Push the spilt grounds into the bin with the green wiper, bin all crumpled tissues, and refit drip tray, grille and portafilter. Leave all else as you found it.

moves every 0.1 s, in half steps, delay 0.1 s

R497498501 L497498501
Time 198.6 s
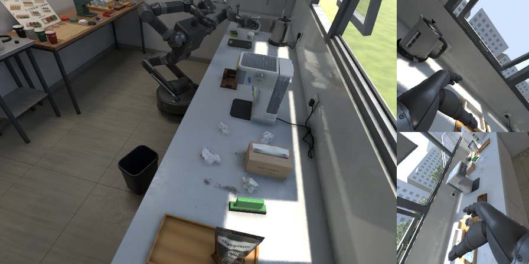C543 R535616668600509497495529405096t515488623i521606624m504606625r487607622l472604602e417617668 L622644738525509404404495474096t515512623i521394624m504394625r487393622l472396602e582652853

B501497497
B502488490
B503475480
B505463471
B506453463
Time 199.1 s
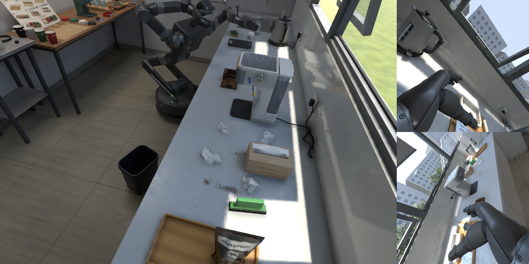C543 R525616657599509492490529405096t515488623i521606624m504606625r487607622l472604602e407618663 L616644722520509402402494480096t515512623i521394624m504394625r487393622l472396602e582651838

B507445457
B507440453
B507438451
B507438450
B507439451
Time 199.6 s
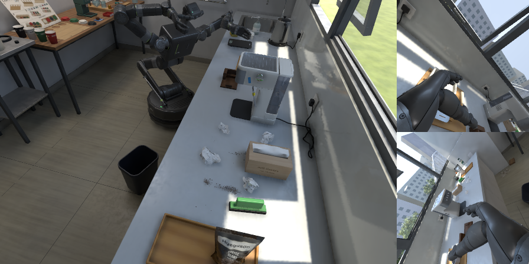C543 R486616622596509474473529408096t515488623i521606624m504606625r487607622l472604602e371617649 L587644669502509400400495497096t515512623i521394624m504394625r487393622l472396602e575653791

B507444455
B506451461
B505461468
B504471476
B503483486
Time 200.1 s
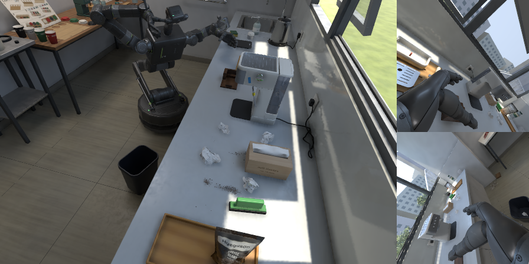C543 R451616600592508461461530413096t515488623i521606624m504606625r487607622l472604602e343617643 L558644633488509401401495511096t515512623i521394624m504394625r487393622l472396602e564653755

B502493494
B504493494
B510484485
B516473475
B522462466
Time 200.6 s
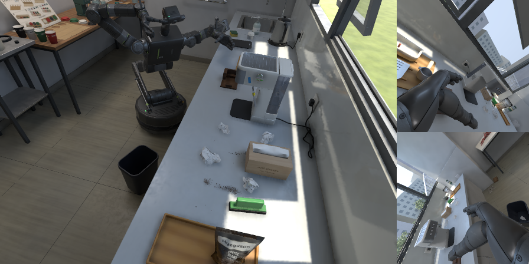C543 R442615593590509456456529415096t515488623i521606624m504606625r487607622l472604602e334617640 L551644620483509402402494516096t515512623i521394624m504394625r487393622l472396602e561652740

B526454459
B528449454
B529446451
B530444449
B530446450
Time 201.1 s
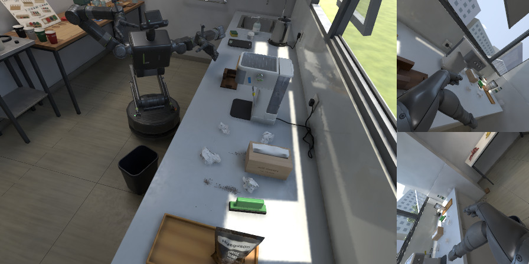C543 R403616565581509442442529424096t515488623i521606624m504606625r487607622l472604602e305617631 L514644572466509406406495533096t515512623i521394624m504394625r487393622l472396602e546652690

B528449453
B525454459
B522462465
B517471473
B511481482
